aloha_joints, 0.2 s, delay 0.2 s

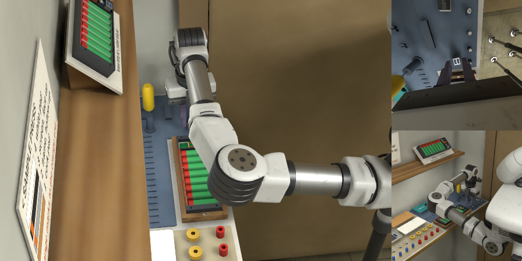R joints 4 101 83 95 78 96 -4, 558 -415 29, 0 0 -100, -99 11 0, 25. Torso joints 478. Camera 899 635 1021, -23 -69 -68, -95 32 0
[0.066, 1.759, 1.445, 1.667, 1.370, 1.680, -0.072, 0.23, 0.478]

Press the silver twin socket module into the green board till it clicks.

[0.064, 1.748, 1.457, 1.675, 1.381, 1.667, -0.074, 0.23, 0.478]
